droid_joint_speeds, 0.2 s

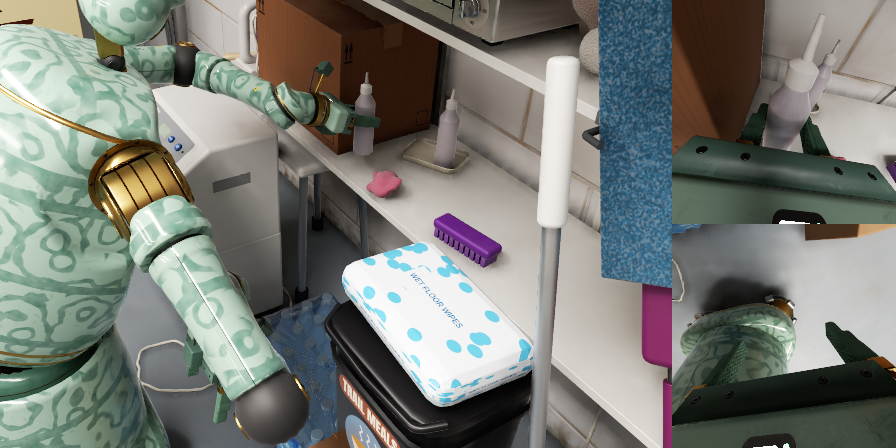R joints 43 60 -79 143 68 -105 114, 249 -217 466, -21 0 -98, 0 -100 0, 110. L joints 102 27 -85 103 31 -89 -70, 770 84 733, 94 -2 -34, -2 -100 0, 43. Torso joints 25. Camera -8 -1022 1414, 44 69 -58, 85 -52 2

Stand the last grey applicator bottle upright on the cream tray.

[0.00, 0.00, 0.00, 0.01, 0.00, 0.00, 0.00, 0.00, 0.26, -0.34, -0.15, -1.11, -0.17, 1.06, -0.44, 0.64, -0.002]
